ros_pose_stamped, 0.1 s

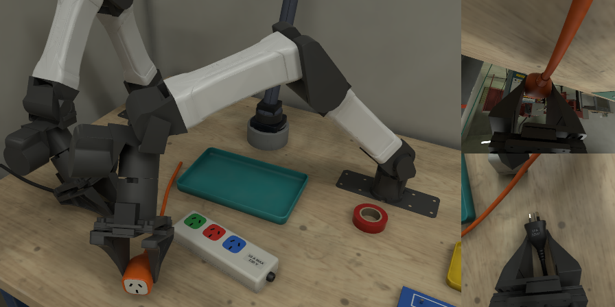R 387 -134 15, 3 56 -83, 100 0 3, 31. L 501 23 47, 56 26 -79, -39 92 2, 41. Camera 803 344 566, -72 -40 -57, -49 87 0
right_pose: {position: {x: 0.3866, y: -0.1337, z: 0.0145}, orientation: {x: -0.673, y: -0.680, z: -0.217, w: 0.193}}
right_gripper: {position: 0.0307}
left_pose: {position: {x: 0.5012, y: 0.0225, z: 0.0472}, orientation: {x: -0.186, y: 0.926, z: 0.077, w: 0.318}}
left_gripper: {position: 0.0413}

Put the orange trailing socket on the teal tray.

right_pose: {position: {x: 0.3866, y: -0.1338, z: 0.0145}, orientation: {x: -0.674, y: -0.680, z: -0.217, w: 0.193}}
right_gripper: {position: 0.0207}
left_pose: {position: {x: 0.5047, y: 0.0188, z: 0.0952}, orientation: {x: -0.168, y: 0.929, z: 0.065, w: 0.324}}
left_gripper: {position: 0.0313}
